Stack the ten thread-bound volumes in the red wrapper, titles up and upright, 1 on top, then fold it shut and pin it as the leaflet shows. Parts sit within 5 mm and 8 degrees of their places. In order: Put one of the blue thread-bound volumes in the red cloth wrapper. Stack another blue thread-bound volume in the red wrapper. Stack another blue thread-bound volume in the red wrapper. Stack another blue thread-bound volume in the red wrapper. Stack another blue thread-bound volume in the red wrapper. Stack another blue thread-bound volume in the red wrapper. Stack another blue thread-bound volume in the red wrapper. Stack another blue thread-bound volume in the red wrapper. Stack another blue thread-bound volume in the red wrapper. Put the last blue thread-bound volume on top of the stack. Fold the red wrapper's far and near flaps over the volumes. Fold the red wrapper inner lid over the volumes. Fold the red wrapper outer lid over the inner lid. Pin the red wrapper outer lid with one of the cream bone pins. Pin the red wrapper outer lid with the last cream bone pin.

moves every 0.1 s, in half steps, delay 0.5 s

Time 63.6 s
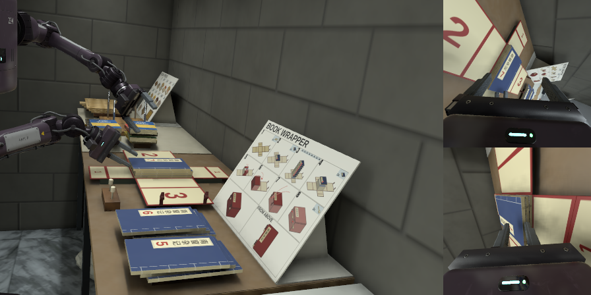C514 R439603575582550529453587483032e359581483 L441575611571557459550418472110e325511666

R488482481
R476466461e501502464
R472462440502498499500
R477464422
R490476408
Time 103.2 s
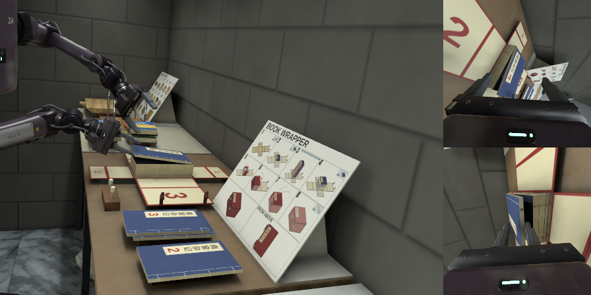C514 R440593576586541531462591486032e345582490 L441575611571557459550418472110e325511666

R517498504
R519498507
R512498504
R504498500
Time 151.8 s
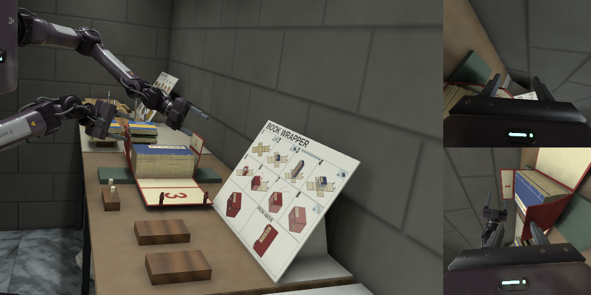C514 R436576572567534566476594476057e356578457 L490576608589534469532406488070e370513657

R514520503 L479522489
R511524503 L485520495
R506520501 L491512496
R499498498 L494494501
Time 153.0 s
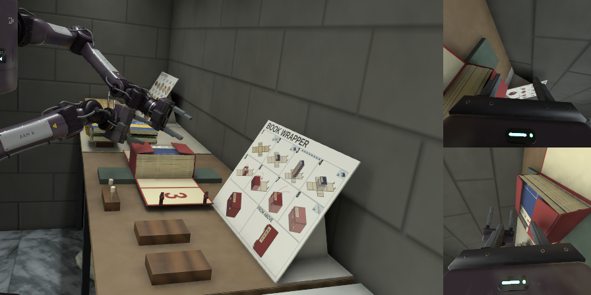C514 R447579577566534567476594476057e364578464 L477577605588534468532406488070e361513661

hold
B498498505
B494491518
B488481535
B482474549
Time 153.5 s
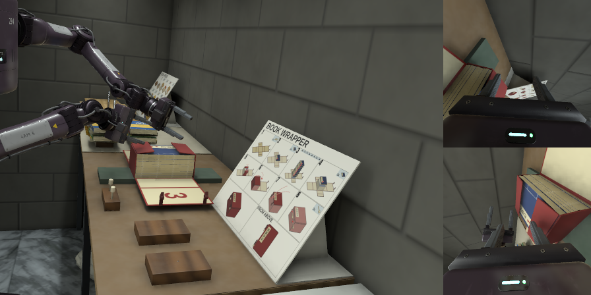C514 R447579577566534567476594476057e364578464 L478577605588534468532406488070e361512661

B479469557
B479468559
B481471555
B485477544
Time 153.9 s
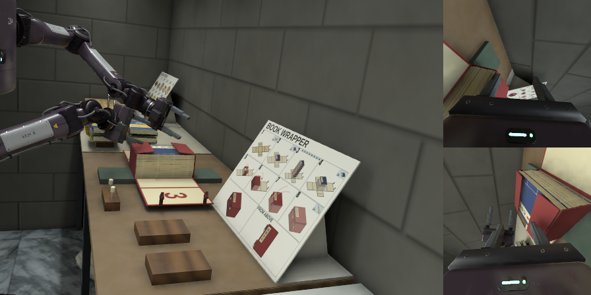C514 R445579579564534569477594475057e365578463 L474578609590534472533406490070e357512660

B490485529
hold
hold
hold
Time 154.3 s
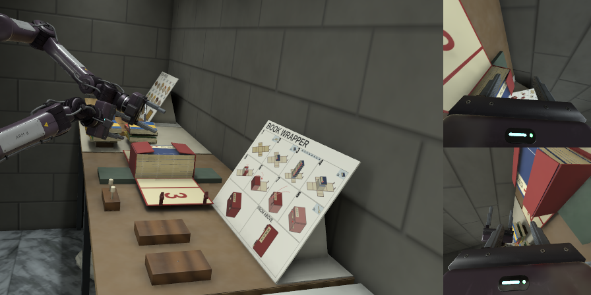C514 R426578585551534579482594472057e368578458 L450576619593534488534406495070e328512651

hold
hold
hold
hold
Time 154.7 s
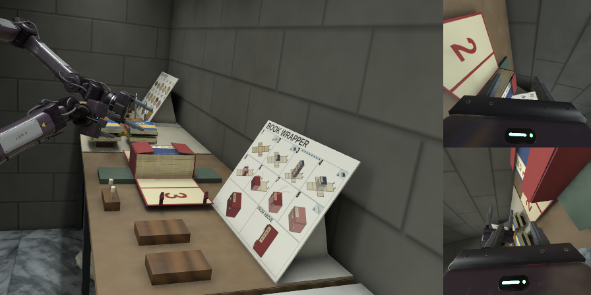C514 R419579587545534583484594470057e371578456 L441577622594534494534406498070e313513643

hold
hold
hold
R509494492502504499492 L490506487500492500506
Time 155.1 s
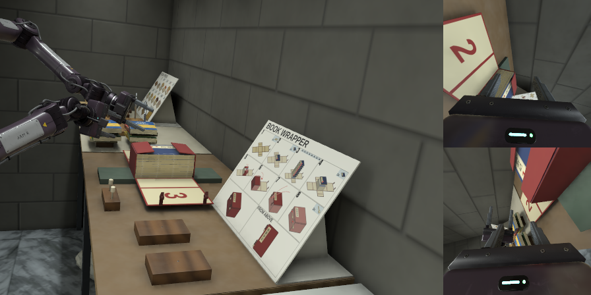C514 R420579587545534582484594470057e371578456 L441577623594534494534406498070e313512644

R521490485502508499482 L481516477500484500516
R529490482503512498500 L474524466500478500500
R532488483503514498473 L468530461502472499523
R535488481503514498500 L464536457502468499500
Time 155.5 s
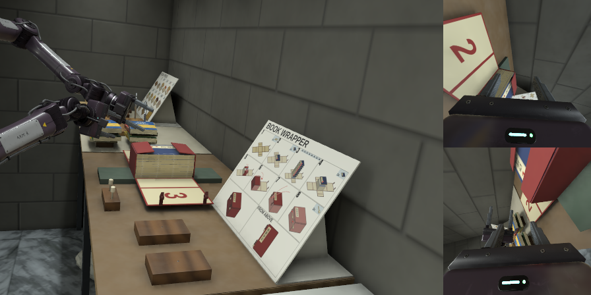C514 R420579587545534582484594470057e371578456 L441577623594534494534406498070e313512644

R538486478505514497488 L462538458500468500508
R538486478504516495500 L465540463500472500500
R538486478502516496493 L469542470500478500500
R533488482503514498500 L477548479499486498500
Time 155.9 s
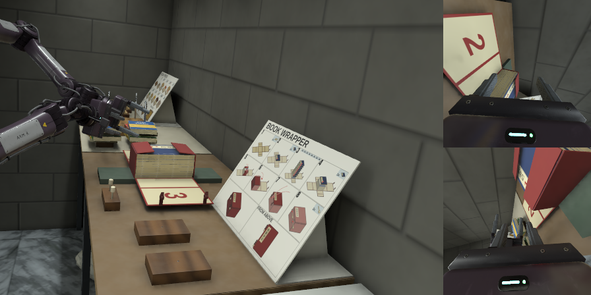C514 R425577585551532580483595473032e371578455 L437582618594534507534406502093e314515644

R529490482503512498494 L486550485499492498500
R524492485503510498500 L491544489e515538483
R519492488502508499500 L493534493e509528488
R509494492502506499500 L495520496
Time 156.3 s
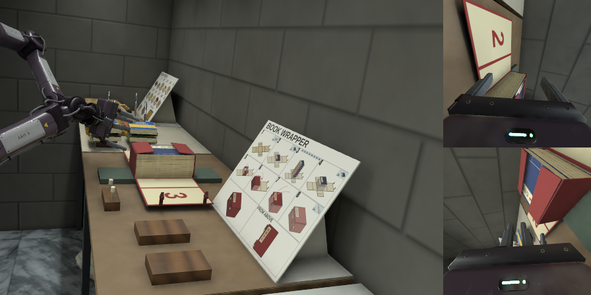C514 R433575580561529574482596478008e372578456 L429591609590535527533406510105e322523641

R501496494 L498506497
hold
hold
L499498498
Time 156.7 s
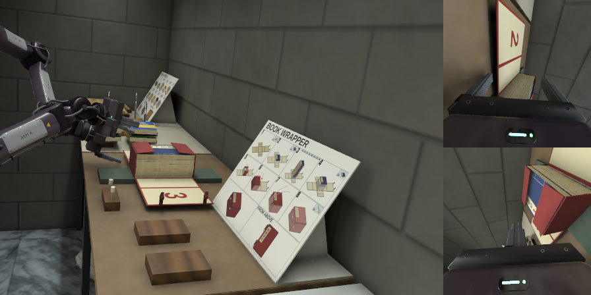C514 R440573577567526569482596481000e373577456 L426601607588534532532406512105e328532637

hold
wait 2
L517498504503500501500
L532498510
L535498511
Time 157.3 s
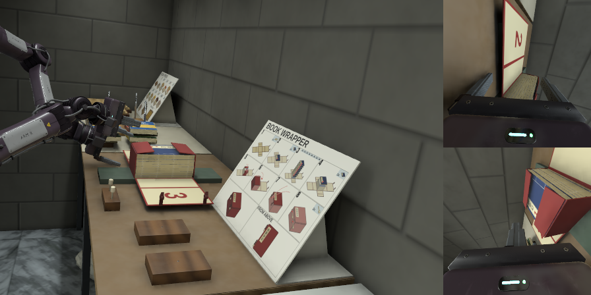C514 R441572577569526568482597482000e373577457 L426603607588534532532406512105e329533636

L527496509
L514486508
L501476506
L494468506
L494460509
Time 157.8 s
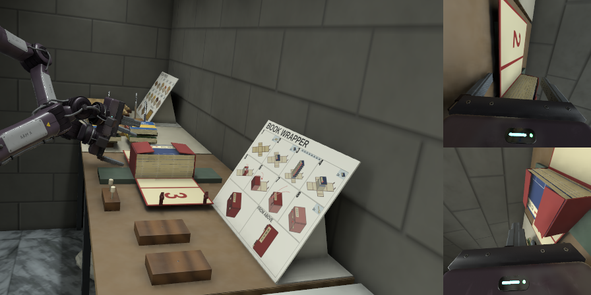C514 R441572577569526568482597482000e373577457 L429603608588534532532406511105e330533636

L491452515501504494500
L491444515504508491500e470470516
L491436508504512488500e472468515
L493432497504518488500
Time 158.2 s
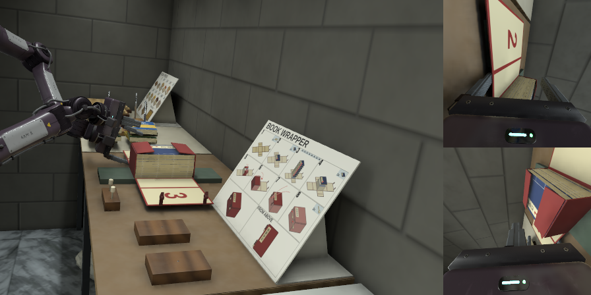C514 R441572577569526568482597482000e373577457 L433601610588534532532406511105e330532636

L498432485504520488500
L503436475503522486500
L509442461503522486500
L513450452502522487500
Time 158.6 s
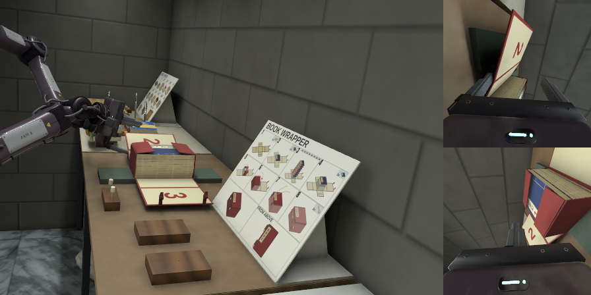C514 R441572577569526568482597482000e373577457 L432591613590531530530405510105e324527640

L514464447502524487500
L514474447501524490500e520498497
L513484449499520491500e524498497
L512490455499518491500
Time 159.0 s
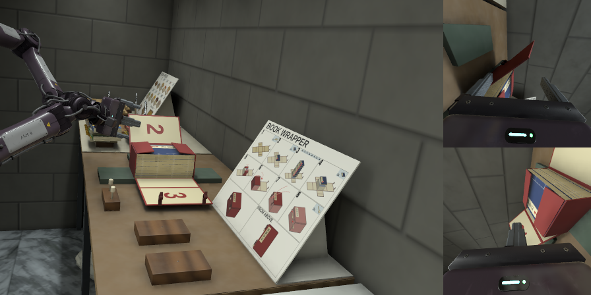C514 R441572577569526568482597482000e373578457 L431577611596522516521402503105e316521643

L508496464500514496500
L506496475502510499500
L504500481
R500500496498500501500 L504502481500502500500
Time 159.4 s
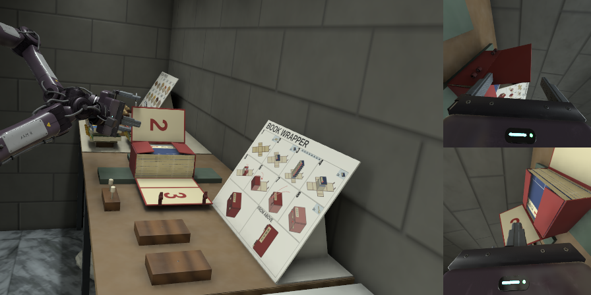C514 R441572577569526568482597482000e373577457 L434569600599513499513401499105e317520643

R504508483494500506500 L506504482
R507516474489500509500 L503506489
R509522469487500513500 L495514510
R509524466487500513500 L487524532
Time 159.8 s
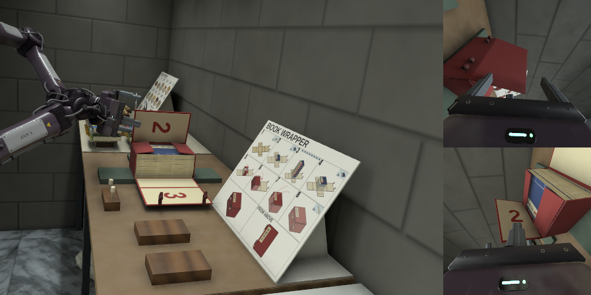C514 R441572577569526568482597482000e373577457 L437567593599509489509400498105e320520642

R507526470487500513500 L483536534
R506528472487500513500 L488542522
R506530475487500513500 L496536505e517514494
R504532476487500513500 L500526493e522510493
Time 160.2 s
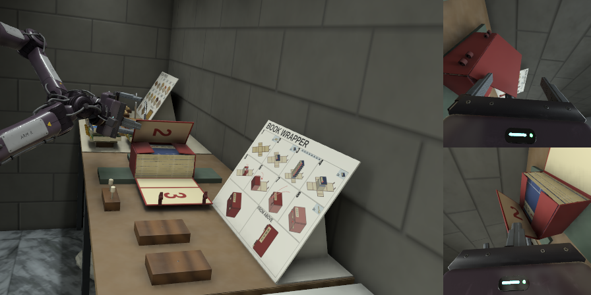C514 R442574574567532567478595477000e373577455 L438569590599509488509400498105e323521641

R503528482489500512500 L503512489
R499522487492500510500 L502504492
R494518490494500506500 L500498493
R491514489 L499496491
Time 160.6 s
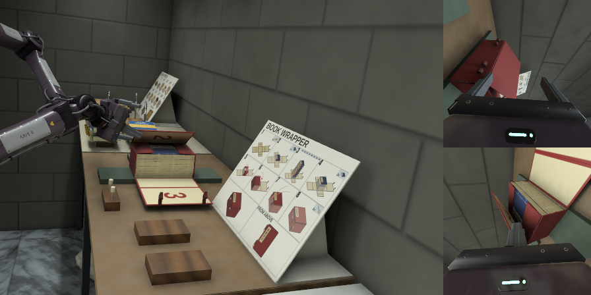C514 R444581567564545563468589468000e372577452 L436576596599509488509400498105e320524641

R488506489
R483500487
R475496487
R472496489
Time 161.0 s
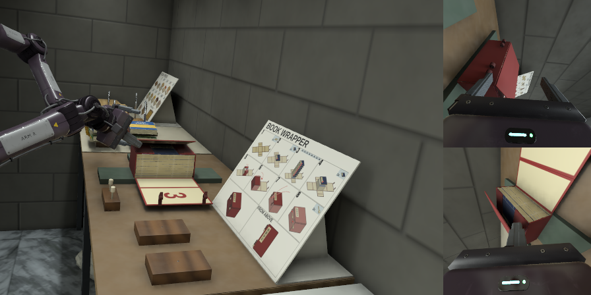C514 R444587564559556559461583461000e371578453 L436580595599509488509400498105e323525640

R483496492
R492498495
L502498492
hold
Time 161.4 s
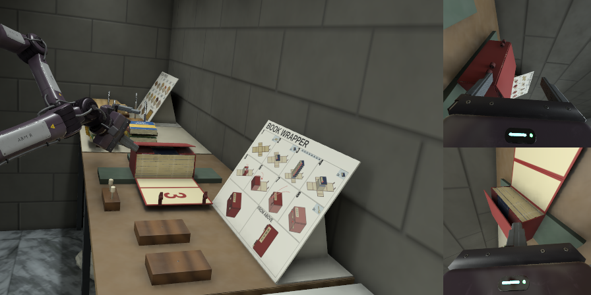C514 R442589562558557558460582460000e370578451 L436580595599509488509400498105e324525640

hold
hold
hold
R495490477503494501510 L495492496497502499460
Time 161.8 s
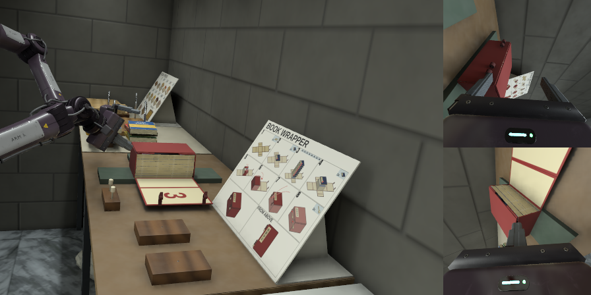C514 R438589561558557558460582460000e369578448 L436580595599509488509400498105e324525640

R495482454504488500525 L493488500497502499460
R505478436505484497500 L494490501499500498460
R519480429507480496535
R541490430507478496500 L500500500500500500460
R558498431507476496519e525482468 L500500500500500500460
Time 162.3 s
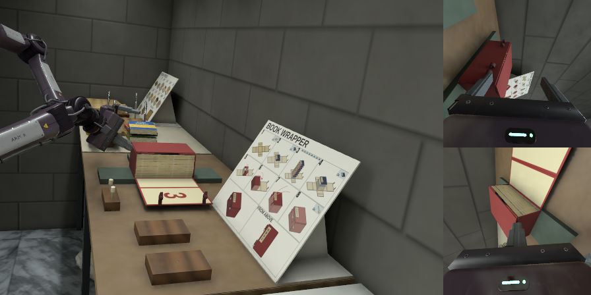C514 R438588560558557558460582459000e369578448 L436580595599509488509400498105e324525640

R569502433508476497500 L500498500500500500460
R572504434508476497512 L500498496500498500460
R574500433508476495500 L501494483500492504460
R574500433508476495513 L506488468500484507471
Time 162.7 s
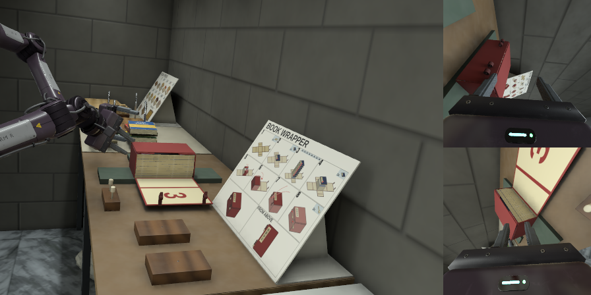C514 R440584546551553568468585458038e362577440 L435579595599509488509400499079e322525641

R574502433510476496500 L512482455499476510500
R573504436510478496512 L512482448498472513500
R563512446507480496500 L510480444500470514500e566520470
R552520458505484497500 L509482447500470514500e576520462
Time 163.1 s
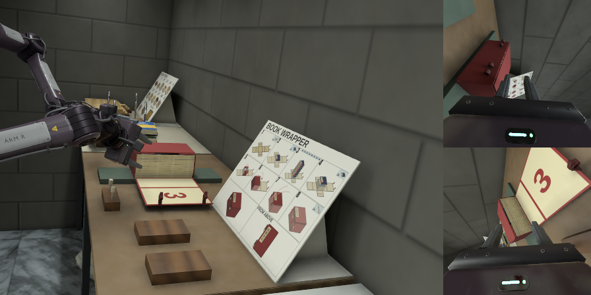C514 R456585531539547579478588458063e370572433 L436579595599509489509400499022e322525641

R536530475503488498500 L509484457500476512500
R522540491502494499500 L504488469500482507500
R512550504 L498492485499490503500
R506556513 L495498496
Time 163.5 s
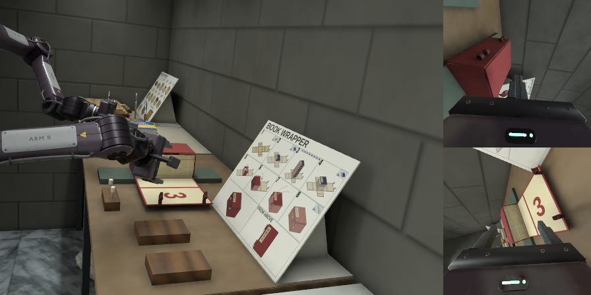C514 R473586517526540588488592462088e383563430 L438576585598518507518402502000e330528638

R504552514499500498500
R502540511
R499522506
R497508502
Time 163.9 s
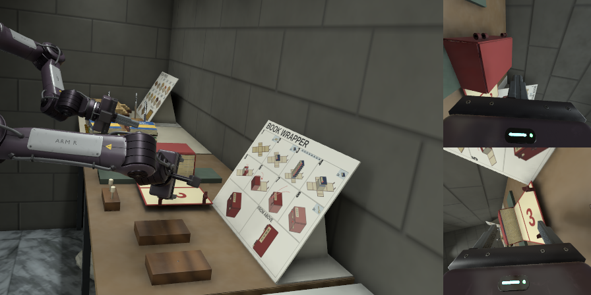C514 R481594512519537591492593464088e394557434 L440573576594526523525403506000e343531630

R498498501500500500500
hold
hold
hold
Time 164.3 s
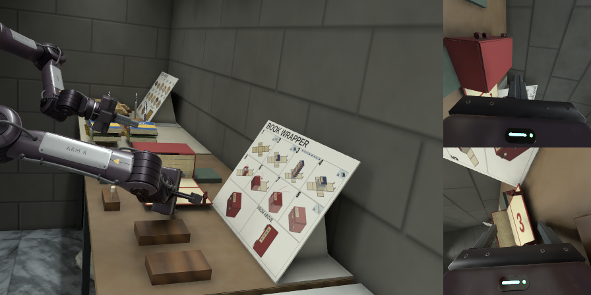C514 R482605514519537591492593463088e398556440 L440573576594526524525403506000e345532629

R496498500
hold
R494496501 L494500501
R492496503
hold
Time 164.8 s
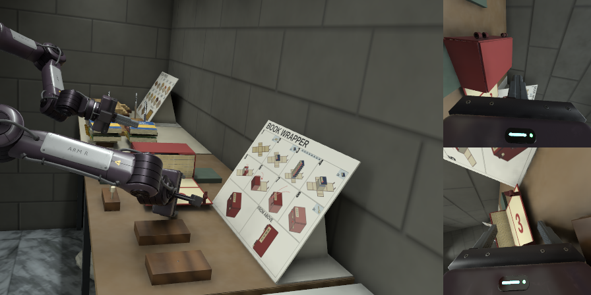C514 R482605515519537591492593463088e398556440 L440573576594526523525403506000e345532629

hold
R498498501
R498498504
R499498522
R503496543
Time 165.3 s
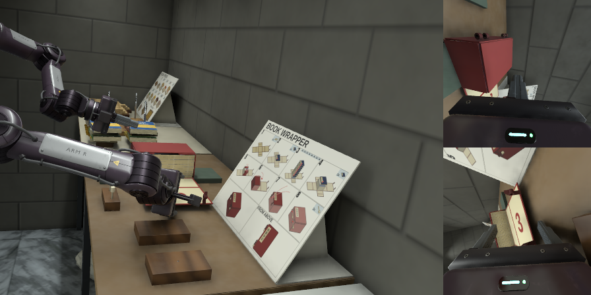C514 R481605515519537591492593463088e398556440 L440573576594526523525403506000e345532629

R504496547
R502498541
R498494520501498490500
R492490503502494480500 L497498499
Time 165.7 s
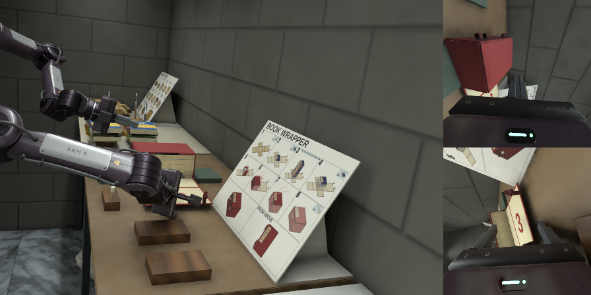C514 R482606516519537591492593463088e398556440 L440573576594526523525403506000e345532629

R490488492501494476500
R490486492501494476500
R491490494502496485500e497504502
R496494498501498494500
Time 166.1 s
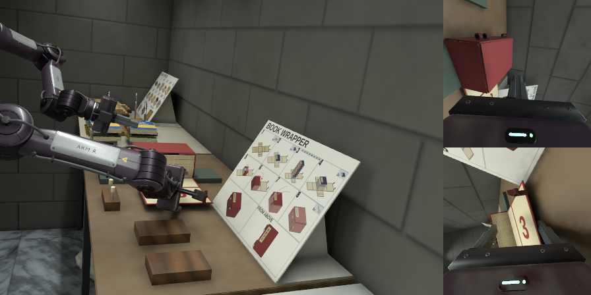C514 R483605525519537591493593464088e400556446 L440573576594526523525403506000e345532629

hold
R497498502500500500460
R496496500500500500460
R496496500500500500460
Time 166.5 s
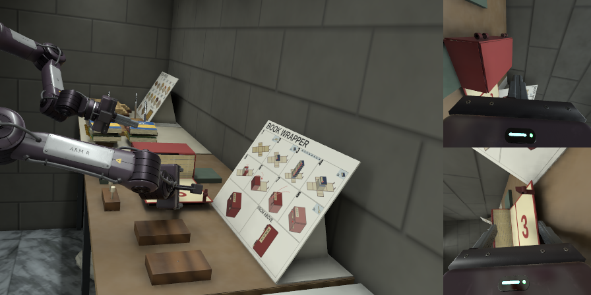C514 R482603523521533592511593464088e397557443 L440573576594526523525403506000e345532629

hold
R497498502500500500460
R497498502500500500460
R497498499500500500460
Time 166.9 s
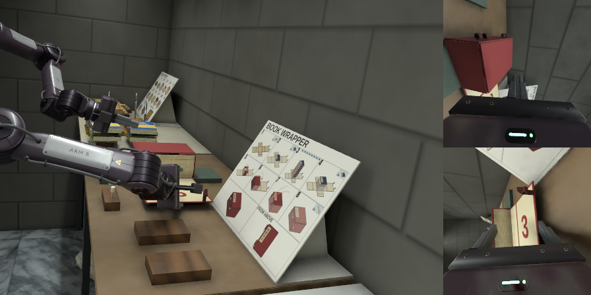C514 R482603523520533592512593465088e397558443 L440573576594526523525403506000e345532629

R497498499500500500460
R496496500499500498460
R497496502499500498460
hold
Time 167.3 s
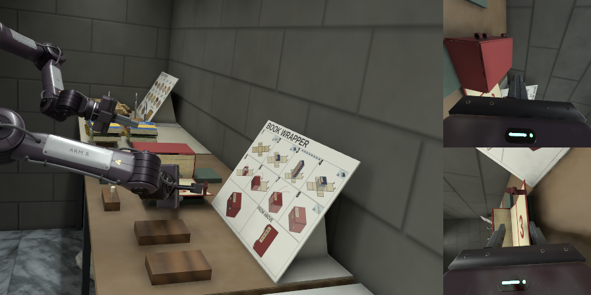C514 R482603523520533592512593465048e397558443 L440573576594526523525403506000e345532629

hold
hold
R496498500500500500500
hold
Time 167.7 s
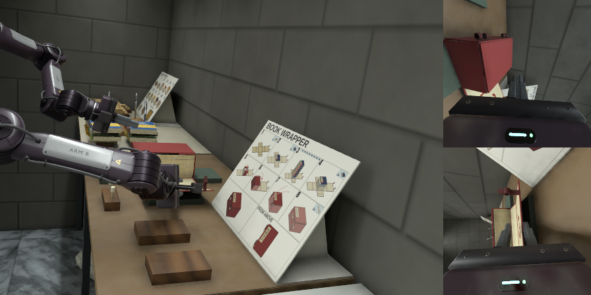C514 R482603523520533592513593464018e397558443 L440573576594526523525403506000e345532629

hold
R495484503493500497500
R494468506485500495500
R491452512479500492500
R490444518475500490500
R489438524472500489500
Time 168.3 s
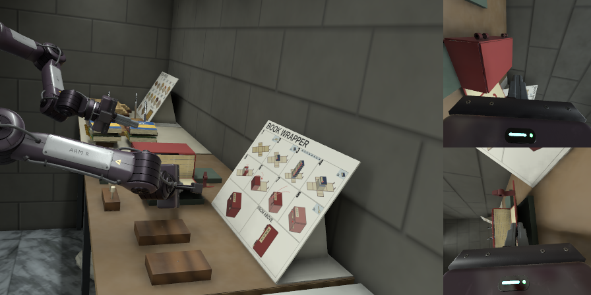C514 R482603523520533592512593465003e397558443 L440573576594526523525403506000e345532629

R487436529471500487500
R484438536469498489500
R483438544468498487500
R480442550467498488500
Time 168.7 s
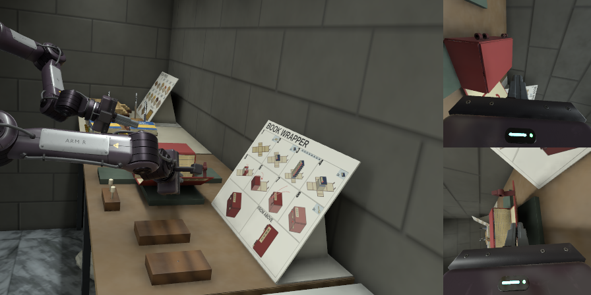C514 R481596525523545587516586452003e396558440 L440573576594526524525403506000e344532629

R477446554467498488500
R477452557467498488500
R475456563467498488500
R473462566467498488500
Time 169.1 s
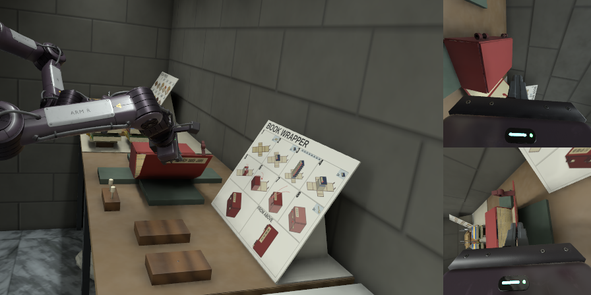C514 R479582532527563573523569432003e399554439 L440573576594526524525403506000e345532629

R472468569467498488500e533438590
R472476569469498489500e527424589
R473484566469498489500e517420588
R475492558472498489500e506422588
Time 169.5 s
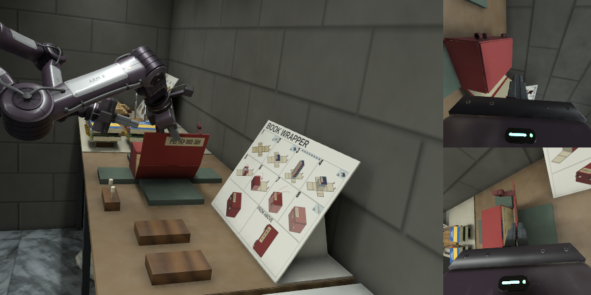C514 R475571543534578553529545415003e408545449 L440573576594526524525403506000e345532629

R478496551475498490500e494434584
R482500542479498492500e488446571
R486502530485498495540e488460552
R491502512493498497540e491480527
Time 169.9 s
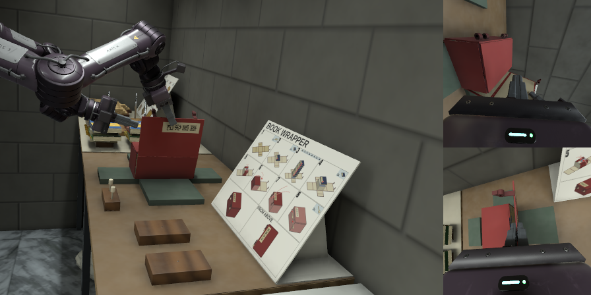C514 R470564558542585531532519407003e416531469 L440573576594526524525403506000e345532629

R497502502500500500540
R496502498503500501540
R496502498503498501540
R499500498500498500540
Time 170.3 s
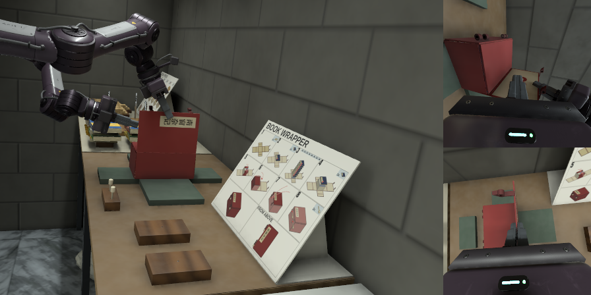C514 R466563569548587515533498406003e416515487 L440573577594526524525403506000e345531629

R497498499500500500532
R496498498
hold
hold
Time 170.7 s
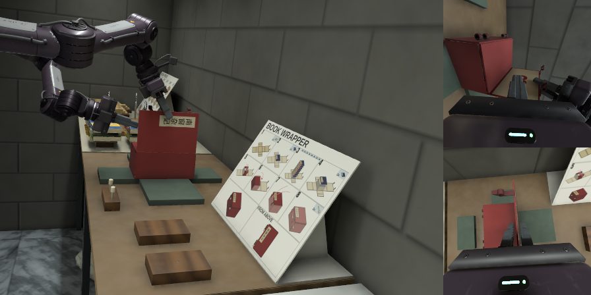C514 R466563570548587513533496406021e415512491 L440573577594526523525403506000e345532629

R497500502
R489506524506500501500e495494515
R480512543509500504500e490492525
R479506546511500510500e490494530
